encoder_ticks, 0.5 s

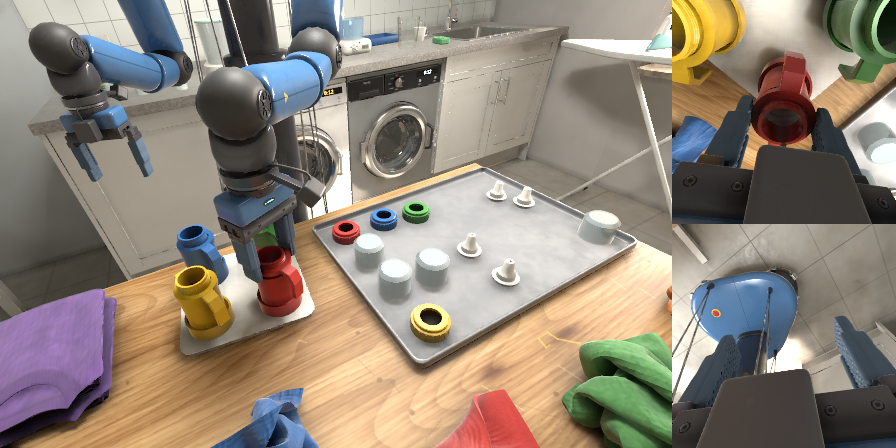R joints 9 -21 133 0 -112 -9, 289 -250 146, 0 0 -100, 0 -100 0, 94. L joints -17 23 76 0 -98 -114, 553 71 101, 0 -1 -100, -76 65 -1, 59. Torso joints 772. Base. Camera 928 167 423, -81 1 -58, 7 100 -7
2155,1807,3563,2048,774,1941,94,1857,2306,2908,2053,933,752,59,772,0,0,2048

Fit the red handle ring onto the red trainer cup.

2154,1808,3563,2048,773,1942,94,1857,2304,2895,2053,949,752,49,772,0,0,2048
